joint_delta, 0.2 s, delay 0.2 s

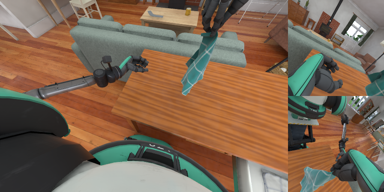R joints 87 30 -48 80 112 -109 -61, 472 -94 1115, 1 3 -100, -51 86 2, 0, tips 13 45 124, 23 47 125, 5 48 126, -12 47 122, -27 49 109. L joints 17 69 -41 123 145 9 -12, 480 118 922, 26 -92 -31, -97 -25 -8, 29, tips 15 -25 125, 21 -68 126, 4 -69 125, -13 -69 121, -28 -71 109. Torso joints 243. Base. Head 15 54. Camera 122 19 1277, 46 15 -87, 26 -97 -3

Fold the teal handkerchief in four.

R538489447460542467427500t504519492i497490496m500494497r500500500l500501500 L502498486513518539541499t500500500m500500500r500500500l500500500 B500500500
